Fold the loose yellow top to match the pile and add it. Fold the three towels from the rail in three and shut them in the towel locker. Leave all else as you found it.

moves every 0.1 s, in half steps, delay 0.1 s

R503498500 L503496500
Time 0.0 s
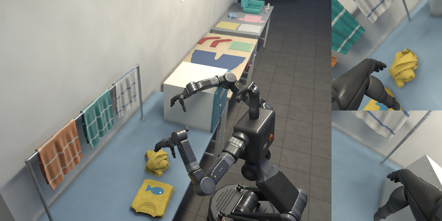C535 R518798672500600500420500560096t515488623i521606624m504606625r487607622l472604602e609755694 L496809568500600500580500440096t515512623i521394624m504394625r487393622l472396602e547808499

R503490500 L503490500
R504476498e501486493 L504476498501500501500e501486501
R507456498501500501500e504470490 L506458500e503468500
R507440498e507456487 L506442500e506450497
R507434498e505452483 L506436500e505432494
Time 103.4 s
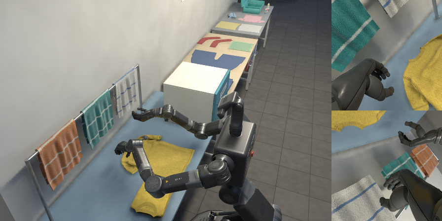C535 R447781636425498566438538431029t515525624i521569626m504569625r487570622l472571609e558816625 L428823580487598513571518432030t515476625i521431626m504431625r488430622l472428609e483790485

R515520495464502494500e504504498 L501498490500504500500
R515520492464502494500e507498510 L503498491500504500500
R517520497466502493500 L501498490500504500500
R518522495466502493500 L504498490500504500500
R518522495464502494500 L502498489500504500500
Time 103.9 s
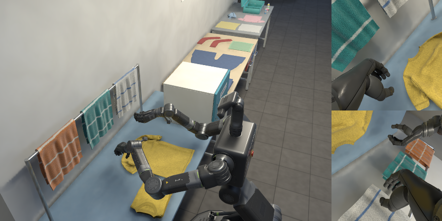C535 R451787634427519565439522424029t515525624i521569626m504569625r487570622l472571609e560816625 L428823578487598513569518430030t515476625i521431626m504431625r488430622l472428609e483790483

R518522492464502494500 L502496489500504500500
R517520494464502494500 L502498489500504500500
R517520494464502494500e509506503 L502498489499504499500
R518520495464502494500e515502514 L502498489499504499500
R521522495466502493500e516504512 L501496490500504500500
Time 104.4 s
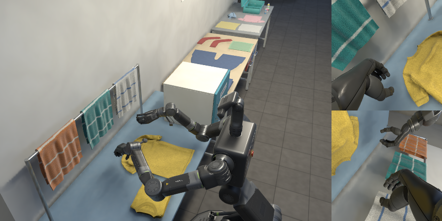C535 R455794633429544556438500422029t515525624i521569626m504569625r487570622l472571609e562819625 L428823575488598513566518427030t515476625i521431626m504431625r488430622l472428609e483790480

R520522494466502493500 L501498490500504500500
R518522492467500491500 L502498489500506500500
R521522489468500487500 L502498486499508499500
R524524487470498483500 L502498486499508499500
R525524479471496478500 L502500486499510499500
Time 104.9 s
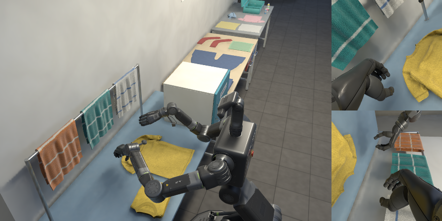C535 R459800630434561543437486424029t515525624i521569626m504569625r487570622l472571609e564820625 L429823573489599513563517424030t515476625i521431626m504431625r488430622l472428609e483790478

R527524474471496478500 L504502487499510499500
R530522468471496478500 L504504484499510499500
R533524462471496478500 L505504483499510499500
R534524455471496478500 L505502483497510497500
R537524452472496480500e510506504 L505504483497510497500
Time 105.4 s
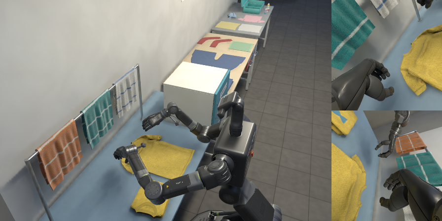C535 R466807622446580524436479426029t515525624i521569626m504569625r487570622l472571609e564821623 L429824569491599513556515419030t515476625i521431626m504431625r488430622l472428609e483790475

R537524449472496480500e514508505 L505504483499508499500
R538526451471496478500 L505506483499508499500
R538526445470496477500 L507506484497510500500
R539524444471496478500e514514491 L505506483497510500500
R539526441471496478500e521512501 L506506481499510499500
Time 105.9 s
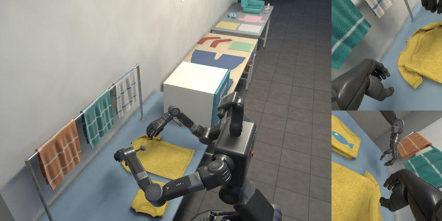C535 R475814609461592502434473430029t515525624i521569626m504569625r487570622l472571609e566824622 L430826565493599511550513414030t515476625i521431626m504431625r488430622l472428609e484790472

R539526444471494478500 L507506484499510499500
R539526444472494480500 L507506484497510497500
R539526444477494481500 L508506486497510497500
R539524441488494486500 L508506486499508499500
R538524437500492489500e521510504 L508508486497508500500
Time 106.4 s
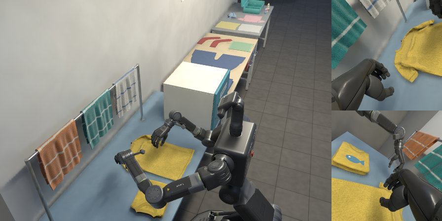C535 R485821595477595480432470433029t515525624i521569626m504569625r487570622l472571609e571828620 L431828561496599510543511410030t515476625i521431626m504431625r488430622l472428609e484790469

R539524432507490493500e520508508 L509508487497508500500
R542524432508490494500 L508508488497508500500
R543524428508490494500 L508510488499508499500
R541522424507490493500 L509510487499508499500
R540520422507490493500 L509510487497508500500
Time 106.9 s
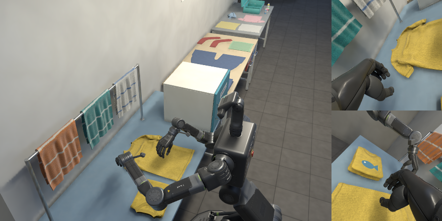C535 R495828576485598484436478426029t515525624i521569626m504569625r487570622l472571609e576832617 L433831558497600508536509407030t515476625i521431626m504431625r488430622l472428609e485791467

R543522419507490493500e503502494 L511510488497508500500
R543522417508490494500e501502496 L510510490497508500500
R544522418508490494500e494496500 L511510488497508497500
R541518421507490493500e490496496 L510510490499508499500
R537516428505492494500e485490505 L508510491499508499500
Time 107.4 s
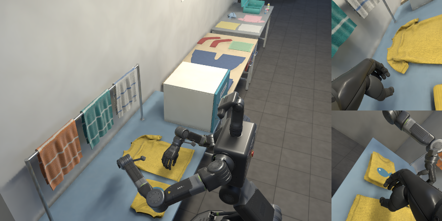C535 R505833559491599490441487420029t515525624i521569626m504569625r487570622l472571609e576833615 L435834555498600506531507405030t515476625i521431626m504431625r488430622l472428609e486792465

R529512442504494496500e483488506 L508508494497506500500
R523510458503496497500e486494503 L507504496
R513504477e491498497
R508500491500498500500e498500496
L503498500
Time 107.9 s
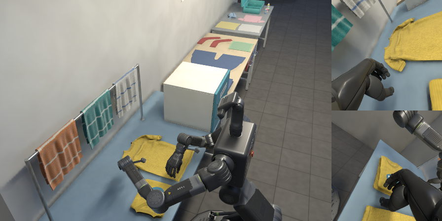C535 R510836548495600493444491418029t515525624i521569626m504569625r487570622l472571609e573831616 L436836554499600505527505404030t515476625i521431626m504431625r488430622l472428609e486792465

R501498501
hold
hold
hold
R502498504 L502496504
hold
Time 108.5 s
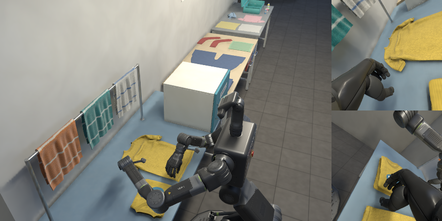C535 R510836548495600493444491417029t515525624i521569626m504569625r487570622l472571609e573831616 L436836554499600505528505404030t515476625i521431626m504431625r488430622l472428609e486792465

R502500504
hold
L504496501
hold
B502496500
B506484501
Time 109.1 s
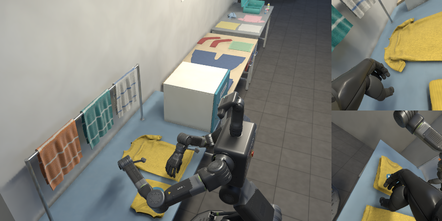C535 R510836548495600493444491417029t515525624i521569626m504569625r487570622l472571609e573831616 L436835554499600505528506404030t515476625i521431626m504431625r488430622l472428609e486792465

B511470502
B513463502
B512466501
B508479500
hold
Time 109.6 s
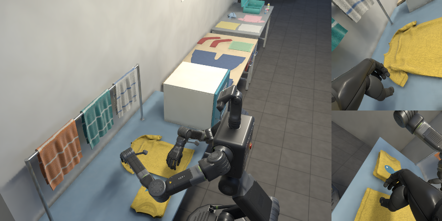C535 R511836566495600492445490417029t515525624i521569626m504569625r487570622l472571609e574831631 L438835571498600504528505404030t515476625i521431626m504431625r488430622l472428609e487792479

hold
hold
hold
L503498511500502500500
hold
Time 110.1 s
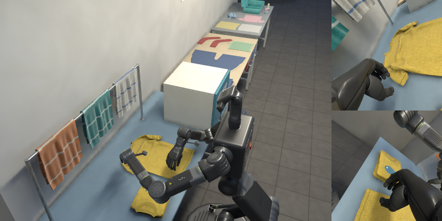C535 R511836564495600493445491417029t515525624i521569626m504569625r487570622l472571609e574831632 L437836569499600505528506404030t515476625i521431626m504431625r488430622l472428609e488792481

hold
hold
hold
hold
R503500500 L503500503
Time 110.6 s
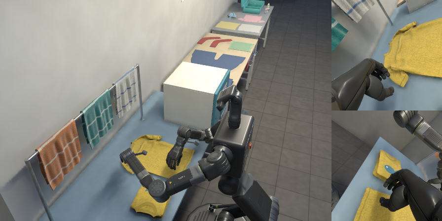C535 R511836564495600493445491417029t515525624i521569626m504569625r487570622l472571609e574831632 L437836569499600506527506404030t515476625i521431626m504431625r488430622l472428609e488792481

R503508494500498500500 L503508506500502500500
R504520487501498499500 L506520508497504500500
R505534477506496497500e496498499 L509532511497508500500
R505542472507494496500e489492506 L512542517494512500500
R505548472507492496500e487494502 L512548517494514500500
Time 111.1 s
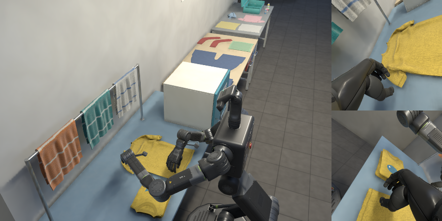C535 R511841561496600495446494416029t515525624i521569626m504569625r487570622l472571609e574831631 L438840571499600504524504403030t515476625i521431626m504431625r488430622l472428609e488794482

R503548476507492496500 L510550515494514500500
R504544481506494497500 L507544510496512499500
R502536489506496497500 L504536507496510499500
R504532496 L503530503497506500500
R503528500500498500500 L503528503
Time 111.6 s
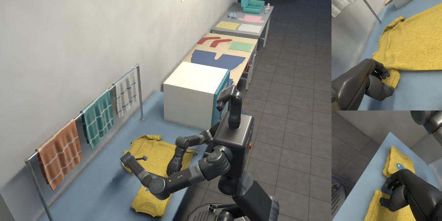C535 R512852556500600500451500413029t515525624i521569626m504569625r487570622l472571609e572831630 L439851573500600500514500401030t515476625i521431626m504431625r488430622l472428609e488798489

R503524503 L503524500
R501516501 L503516500
R501510501 L501510501
R503506500 L501504501
hold
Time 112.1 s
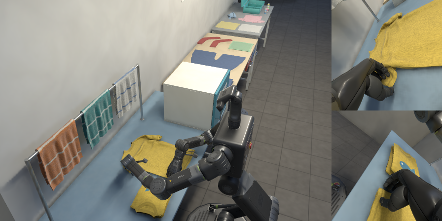C535 R512856556500600500451500413029t515525624i521569626m504569625r487570622l472571609e574832630 L439857573500600500513500401030t515476625i521431626m504431625r488430622l472428609e489800490

hold
R501498501 L503498500
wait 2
L501500501
R501502501
R501504501 L501502501
R503506500 L503504500
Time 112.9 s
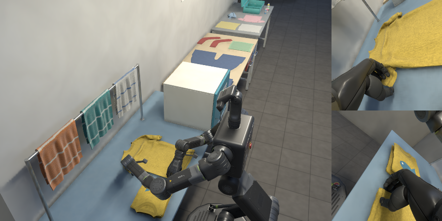C535 R512857556500600500451500413029t515525624i521569626m504569625r487570622l472571609e574832630 L439857573500600500513500401030t515476625i521431626m504431625r488430622l472428609e489800490

hold
Rt500499500 L503504500
R501504501
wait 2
Rt501499501 Li501499500
Lm500500501
Li501498500
Li500498500m500499501
Rt501502500i500497500m500497500r500497500l500497500 L503504500t500497499i500501500m500502500r500503500l500503500
R504504504t501508498i500496499m500498499r500494500l500494500 L503504503t501492499i499503500r500506500l500506500
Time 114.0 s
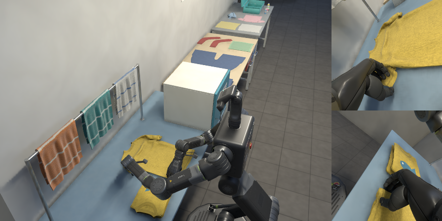C535 R512857556500600500451500413029t515525625i521569626m504569625r487569622l472571609e574832630 L439857573500600501514501401029t515476625i521431625m504432625r488430622l472428609e489801491

R506504505t500503500i500498500m500498500r500498500l500498500 L502504504t502479494i499509498m500505498
R506502505t500505499i500497500r500495500l501496500 L502504504t504466487i499517495m500509497
R506502505t502519494i500489497m500495499 L502504504t505463480i499521492m500511496r500503499l501503500
R504502507t504535484i499480493m501489496r500496500l500496500 L500502506t503475486i500516494m500510497r500503500l501504500
R506502505t505537480i499479491m501488495r500497500l500497500 L502502507t503476486i500518493r500504500l500504500
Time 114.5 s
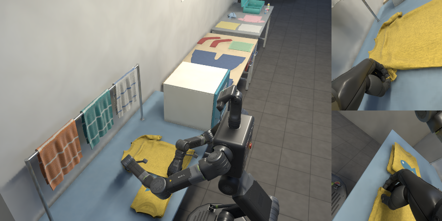C535 R512858557500600500451500413007t516540621i521559623m504564624r487562622l473565609e575833630 L439858575500600500513500401000t517453619i520440623m504442622r488438622l472435609e489801492

R503500506t504526485m500491497r500497500l500496500 L502502507i500519493m501506499r500503500l500503500
R506502505t505524486i500482492m500493498r500497500 L502502507t503475485i499521492m501505499r500504500l500503500
R504502507t505524486i500480492m500492498r500497500l500497500 L502504507t503475484i498522492m500505499l500503500
R504502507t505525485m501492497r500497500l500497500 L502504507t503475484i496522491m500504499r500503500l500504500
R504502507t506526485i502478492m501491497r500497500l500497500 L503504506t505478486i495521491m500505499r500503500
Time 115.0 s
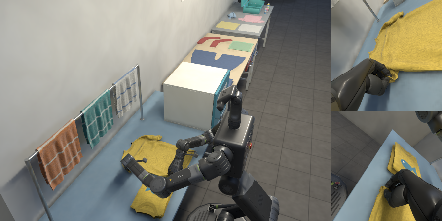C535 R513858558500600499451499413000t514548619i516559624m504558623r487558622l472560609e576833632 L439858576500600500514500401000t515448617i524441624m504448621r488443622l472441609e489801493

R504504507t507526484i504478491m501491496r500497500 L500504506i498523490l500503500
Rt506527483i503477490m501490496l500498500 Lt507477486m501506498r500502500
R504506504t505528483i501476490m500490496r500498500l500498500 Li500524490r500502500
Rl500498500 Lt507476485m501507498l500501500
Ri499475489m501490496r500498500l500498500 Lm501507497
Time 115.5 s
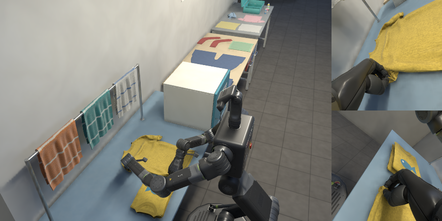C535 R513858559499600499451499413000t516548620i520559625m504555623r487554622l472556609e577833632 L439857577500600501514501401000t515447618i521441625m504448622r488446622l472444609e489801494

Rt505529482l500498500 Lt505475484i498525489m501507497r500501500l500502500
R503506503r500498500 Lr500501500
Rt504530481m500490495 Lm500507497
Ri498474488l500499500 Li498526488r500501500
Lt506474483m500508496r500501500l500501500
Ri498474488r500499500
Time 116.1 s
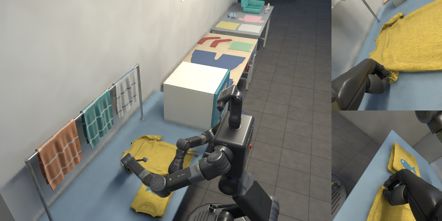C535 R513858559499600499451499413000t517548620i521559625m504554624r487552622l472554609e577833632 L439857577500600501513501401000t515447618i521441626m504449623r488448622l472446609e489801494

L503506500r500501500
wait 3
R503504503m501490495 L503502497
R503500503 L501496499
R503496503 L500490497
R504490504t504530480i498473488l500499500 L497480497
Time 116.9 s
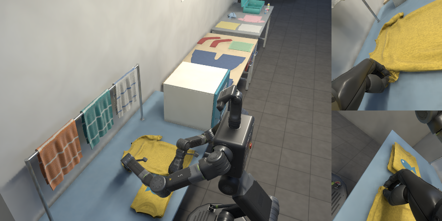C535 R513857559500600499451499413000t517548620i521559625m504554624r487551622l472553609e577833632 L439857577500600500514500401000t515444618i523442626m504450623r488449622l472447609e489801494

R504484504 L497472497
R503480503t504531480r500499499 L497468500
R503480503 L497472500
R503484503 L497474500
R503488503i497473487m501490495r500499500l500499500 L499478499
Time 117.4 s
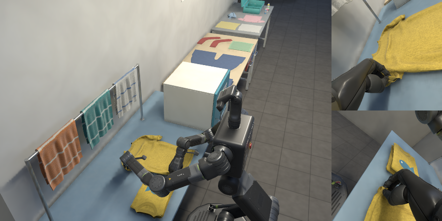C535 R514854560500600500451500413000t517548621i522558626m504553624r487550621l472552609e576832633 L438852577500600500513500401000t515443617i523442625m504450623r488449622l472447609e488798494

R501490501 L500482500
Rt504532479
hold
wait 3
R503496503 L500490500
R503492503 L497478503501502501500
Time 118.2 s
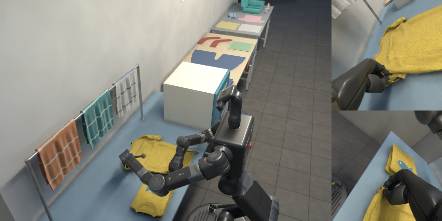C535 R514853560500600500451500413000t517548621i522558626m504553624r487549621l472551609e575831633 L437849576500600500513500401000t515443617i523442625m504450623r488449622l472447609e487797493

R504488504 L493464504504504504500
R506488505 L492458509504504507500
R506486508 L489452509504504507500
R506486508 L490448510504506507500
R506486508 L493450510504506507500
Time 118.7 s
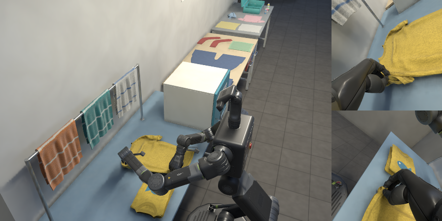C535 R514851561500600500451500413000t517548621i522558626m504553624r487549621l472551609e575831634 L435842578497600502511503401000t515443617i523442626m504450623r488449622l472447609e486795493

R506488508 L496456510506506508500
R506488511503500500500 L498462511506506508500
R506490511 L502466516506506505500
R507490512 L508466524506504505500
R507492512 L512468534506504505500e495486511
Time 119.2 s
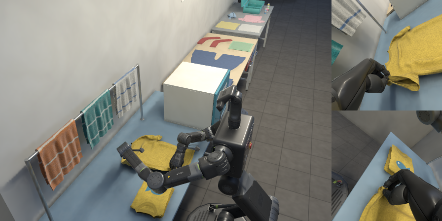C535 R515848564500600501451501413000t517548621i522558626m504553624r487549621l472551609e575830636 L433832580491599507506508400000t515443617i523442626m504450623r488449622l472447609e485792494

R509492514 L517468543504504507500
R509492514 L520470549504504507500
R509494514 L524476553506504505500
R509494514 L524478553506504505500
R507496512 L524484550506504505500
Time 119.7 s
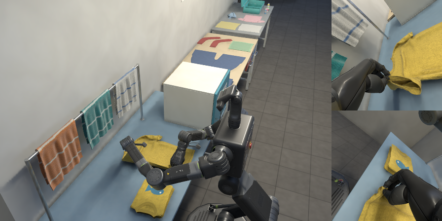C535 R517847567500600501451501413000t517548621i522558626m504553624r487549621l472551609e576829638 L437825590487598512502512401000t515443617i523442626m504450623r488449622l472447609e484790498

R507496512 L524488547504504507500
R507498512 L523496546506504505500
R509498514 L523500546506504505500
R507500512 L524506545504504504500
R507500512 L524508545504504504500
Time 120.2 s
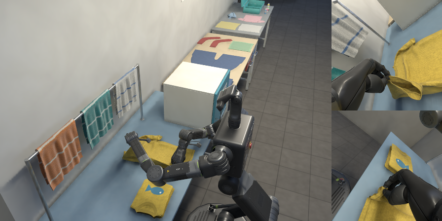C535 R518846570500600501451501413000t517548621i522558626m504553624r487549621l472551609e579829641 L442823602483597517498517401000t515443617i523442626m504450623r488449622l472447609e485790504

R507502512 L524512545504504504500
R507502512 L523516546503504506500
R506502511 L524518545503504506500
R507502512 L523520543506504505500
R507504512 L522522540506504505500
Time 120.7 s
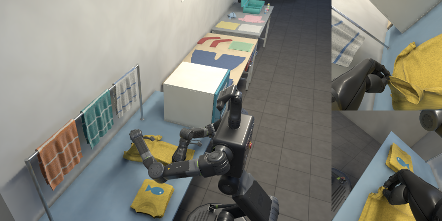C535 R519847573500600501451501413000t517548621i522558626m504553624r487549621l472551609e581828643 L447827614480596520494519402000t515443617i523442626m504450623r488449622l472447609e486793512

R507504512 L521524539
R506504511 L520522538504502504500
R506504511 L518524533504502504500e509508525
R507506510 L518526531504504504500e509508522
R507506510 L516530529
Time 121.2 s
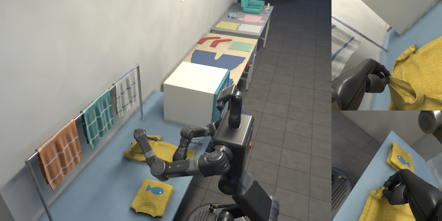C535 R521848576500600501451501413000t517548621i522558626m504553624r487549621l472551609e584828646 L451833623477594524491523403000t515443617i523442626m504450623r488449622l472447609e489796518

R507508510 L516534526503502503500
R506508511 L516536526503502503500
R506510511 L513540524502502504500
R506512508 L515544522503502503500
R504512507 L512542519503502503500
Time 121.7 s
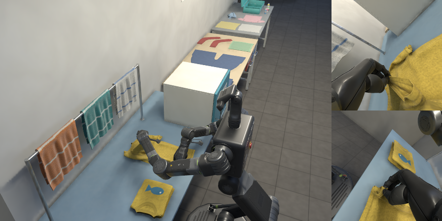C535 R522851579500600501451501413000t517548621i522558626m504553624r487549621l472551609e588828648 L455843631476593526488524404000t515443617i523442626m504450623r488449622l472447609e494801525

R506510505 L510538515503502503500
R504508504 L509530511
R504506504 L507522507
L503510503501500501500
L503504500
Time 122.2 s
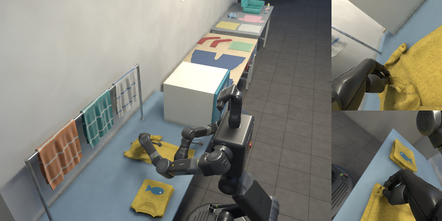C535 R523853581500600501451501413000t517548621i522558626m504553624r487549621l472551609e590828648 L457851634475593528486525404000t515443617i523442626m504450623r488449622l472447609e497803528

hold
hold
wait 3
R501498496 L500496497
R500498494 L498496496
hold
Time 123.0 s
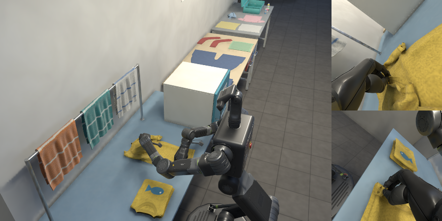C535 R523853581500600501451501413000t517548621i522558626m504553624r487549621l472551609e590828648 L457851634474592528486526404000t515443617i523442626m504450623r488449622l472447609e497804529

hold
hold
R501494496
R501488493
R498482487
R495478485
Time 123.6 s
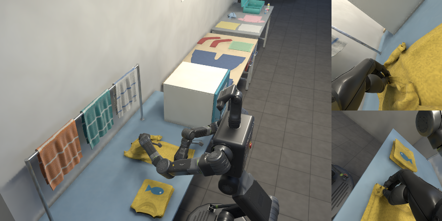C535 R523853580500600501451500413000t517548621i522558626m504553624r487549621l472551609e589828648 L456851634474592528486526404000t515443617i523442626m504450623r488449622l472447609e497804528

R494476480
R494476478
R495476476
R492476476
R492476473
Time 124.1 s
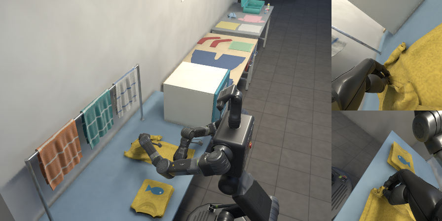C535 R521847575500600501451501413000t517548621i522558626m504553624r487549621l472551609e582828645 L456851634474592529486526404000t515443617i523442626m504450623r488449622l472447609e497804528

R491478469
R488480466
R489482468
R492486476
hold
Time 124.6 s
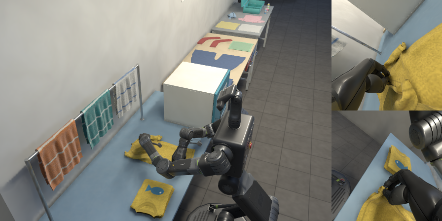C535 R519843569500600501451501413000t517548621i522558626m504553624r487549621l472551609e576828641 L456851634474592529486526404000t515443617i523442626m504450623r488449622l472447609e497804528

R503498506
R512502519
R516506529
R518510533
R517512532
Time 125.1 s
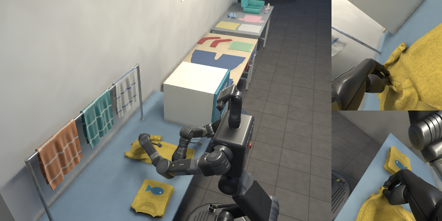C535 R520843571500600501451501413000t517548621i522558626m504553624r487549621l472551609e579827643 L456851634474592529486526404000t515443617i523442626m504450623r488449622l472447609e497804528

R515514528e533504517
R512516525
R512520522
R510522518
R509524517
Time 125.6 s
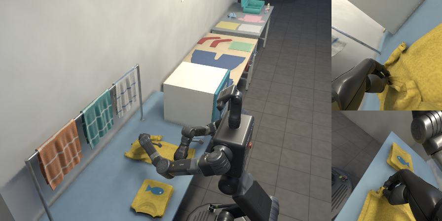C535 R523847577500600501451501413000t517548621i522558626m504553624r487549621l472551609e585828647 L456851634474592529486526404000t515443617i523442626m504450623r488449622l472447609e497804528

R507524512
R506524511
R504520507
R503514503
R503506500
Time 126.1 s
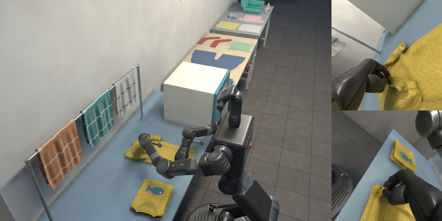C535 R524853581500600501451501413000t517548621i522558626m504553624r487549621l472551609e591828649 L456851634474592529486526404000t515443617i523442626m504450623r488449622l472447609e497804528

hold
hold
hold
Rt503527483i498476489m500492496r500502500l500502500 L501500499t505483489i496522490m501505498r499499500l500499500
Rt500509495i498489495m500502499r500509501l498509501 L503502500t502502500i497510496m501496501r499492500l499493500
Rt499485503i500505499m500512501r500514501l500517500 L503504500t500525506i497495499m500489501r500486500l500486500
